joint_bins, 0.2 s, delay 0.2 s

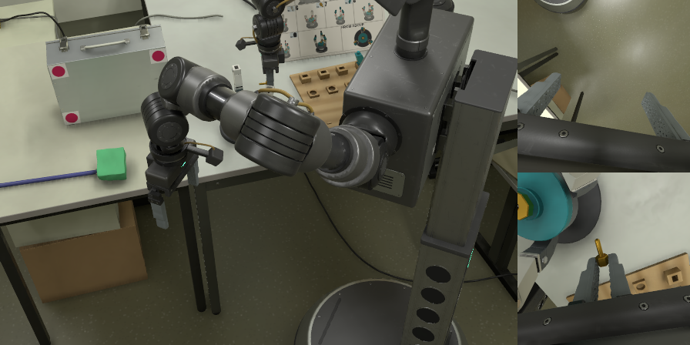R joints 90 41 -117 88 -63 2 -71, 538 -355 125, -1 0 -100, 49 -87 -1, 15. L joints -3 135 13 122 -67 41 137, 359 456 483, 0 0 -100, 0 100 0, 110. Torso joints 773. Base. Camera -198 1213 1494, 31 -63 -71, -91 -42 -3

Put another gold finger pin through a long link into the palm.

125 125 127 120 130 131 121 0 128 128 128 128 128 128 128 255 128 128 128 128
